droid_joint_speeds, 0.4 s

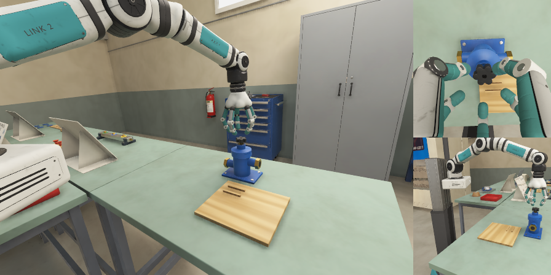R joints 34 60 52 0 68 136, 650 -406 209, 0 -1 -100, -98 -18 0, 63, tips 0 -41 146, 38 -14 147, 25 30 147, -21 32 146, -37 -10 146. Torso joints 825. Base. Camera -103 -452 418, 93 23 -30, 21 -97 -8

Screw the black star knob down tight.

[-0.23, -0.55, 0.85, 0.00, -0.30, 0.00, 0.54, 0.000, 0.003, 0.001, -0.003, 0.004, 0.001, 0.000, 0.000, 0.000, 0.000, -0.003, 0.001, 0.003, 0.002, 0.003, 0.000, 0.000, 0.000, 0.000]
